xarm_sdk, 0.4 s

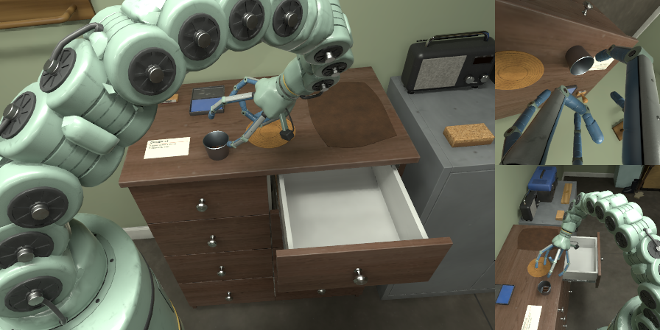R 523 115 1070, -14 67 -73, -12 72 68, 113, tips 0 43 115, 56 -18 192, 42 58 191, -42 58 191, -56 -18 192. Camera 79 -390 1624, 46 51 -72, 68 -73 -8
arm.set_servo_cartesian([522.7, 115.1, 1070.1, 137.0, -1.5, -169.5])
arm.set_gripper_position(525)
arm.move_thumb(0.0, 43.5, 114.7)
arm.move_index(55.7, -18.1, 191.9)
arm.move_middle(42.3, 58.2, 191.4)
arm.move_ring(-42.3, 58.2, 191.4)
arm.move_little(-55.7, -18.1, 191.8)

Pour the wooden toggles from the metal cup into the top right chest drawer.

arm.set_servo_cartesian([513.7, 124.7, 1056.3, 122.5, -0.2, -166.0])
arm.set_gripper_position(520)
arm.move_thumb(0.0, 42.3, 111.5)
arm.move_index(55.9, -18.1, 191.8)
arm.move_middle(42.4, 57.8, 191.5)
arm.move_ring(-42.4, 57.8, 191.5)
arm.move_little(-55.9, -18.1, 191.8)
